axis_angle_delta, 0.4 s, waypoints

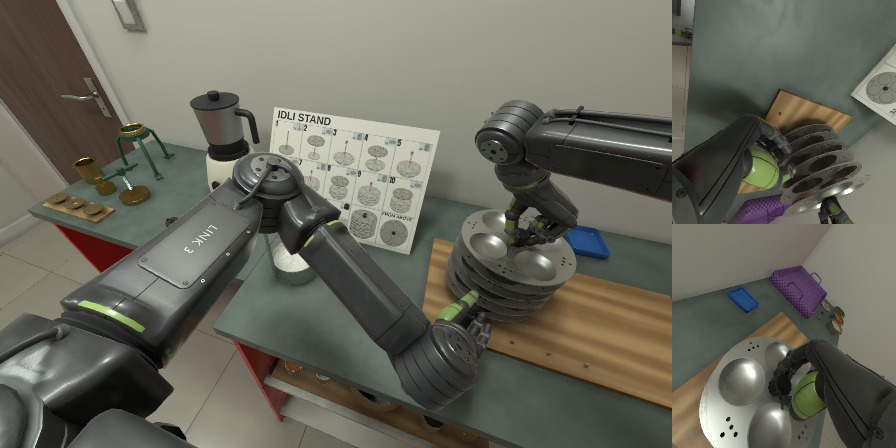R 549 -167 180, 0 0 -100, 21 -98 0, 16, tips 2 29 122, 25 59 125, 7 61 124, -10 42 57, -22 42 51. L 423 -98 115, 91 -42 -4, 4 -1 100, 13, tips 15 -33 124, 21 -61 125, 4 -61 125, -13 -61 121, -28 -63 110. Base. Camera 100 28 542, 68 25 -68, 34 -94 0

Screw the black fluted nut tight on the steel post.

right position: 0.0 0.0 -0.6; rotation: -0.02 0.30 -0.95 1.2; gripper: 0.0; thumb: 1.5 2.1 -0.5; index: -0.4 -1.1 -0.4; middle: -0.1 -1.0 -0.4; ring: 0.0 0.1 -0.1; little: 0.0 0.0 0.0
left position: 0.0 -0.1 0.0; rotation: -0.30 0.10 0.95 0.2; gripper: 1.4; thumb: 0.0 0.0 0.0; index: 0.0 0.0 0.0; middle: 0.0 0.0 0.0; ring: 0.0 0.0 0.0; little: 0.0 0.0 0.0
base: 0.0 0.0 0.0
